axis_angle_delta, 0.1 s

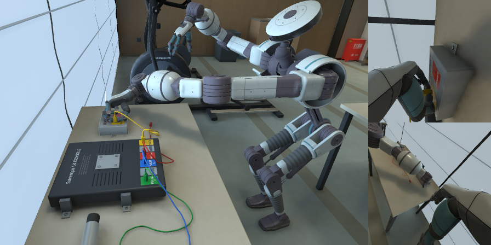R 603 -382 290, 0 0 -100, 87 50 0, 119, tips 21 -14 152, 30 130 154, 6 130 154. L 1009 24 56, 13 83 -54, -99 9 -10, 4, tips 23 -40 134, 27 -73 136, 9 -56 79. Base. Camera 947 1106 635, -22 -85 -48, -97 22 5

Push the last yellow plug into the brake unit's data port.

right position: 0.0 0.0 0.0; thumb: 0.0 0.0 0.0; index: 0.0 0.0 0.0; middle: 0.0 0.0 0.0
left position: 0.0 0.0 0.0; gripper: 1.3; thumb: 0.1 0.7 0.0; index: -0.1 -0.9 -0.1; middle: 0.0 0.1 0.4
base: 0.0 0.0 0.0
